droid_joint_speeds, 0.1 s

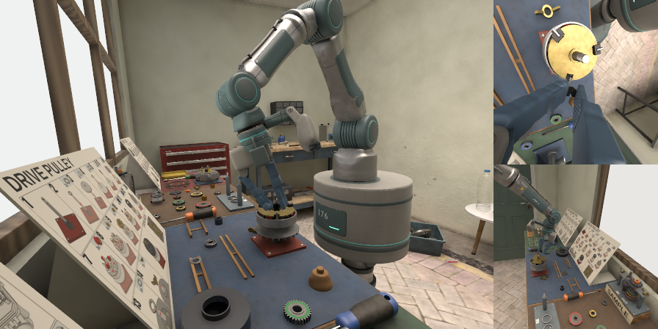R joints -15 32 99 16 63 -52, 502 185 127, -28 17 -94, -80 51 33, 14. Torso joints 181. Base. Camera 789 606 300, -44 -88 -16, -89 46 -5

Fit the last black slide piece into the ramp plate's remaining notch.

[0.08, 0.04, 0.06, 0.08, 0.02, -0.10, 0.91, 0.000, 0.000, 0.000, 0.00]
